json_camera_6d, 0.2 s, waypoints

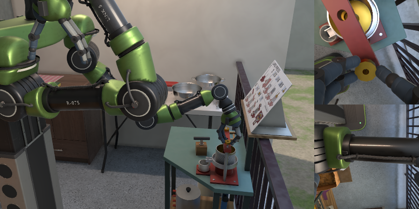R -247 -122 766, 1 92 40, 98 7 -19, 126, tips 0 -75 146, 12 74 147, -12 74 147. L 328 167 1417, -1 91 42, 76 28 -58, 20, tips 0 20 145, 12 -17 147, -12 -18 146. Base. Camera 1762, -1 -92 -40
{"right": {"position": [-0.247, -0.122, 0.766], "rotation": [0.200, -0.395, 0.897, 0.980, 0.073, -0.187], "gripper": 0.126, "thumb": [0.000, -0.075, 0.146], "index": [0.012, 0.074, 0.147], "middle": [-0.012, 0.074, 0.147]}, "left": {"position": [0.328, 0.167, 1.417], "rotation": [0.647, -0.318, 0.693, 0.762, 0.280, -0.584], "gripper": 0.020, "thumb": [0.000, 0.020, 0.145], "index": [0.012, -0.017, 0.147], "middle": [-0.012, -0.018, 0.146]}, "base": [0.000, 0.000, 0.000]}

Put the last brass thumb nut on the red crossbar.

{"right": {"position": [-0.247, -0.122, 0.766], "rotation": [0.200, -0.394, 0.897, 0.980, 0.072, -0.187], "gripper": 0.126, "thumb": [0.000, -0.075, 0.146], "index": [0.012, 0.074, 0.147], "middle": [-0.012, 0.074, 0.147]}, "left": {"position": [0.328, 0.168, 1.419], "rotation": [0.647, -0.318, 0.693, 0.762, 0.279, -0.584], "gripper": 0.006, "thumb": [0.000, 0.009, 0.141], "index": [0.012, -0.008, 0.143], "middle": [-0.012, -0.009, 0.142]}, "base": [0.000, 0.000, 0.000]}
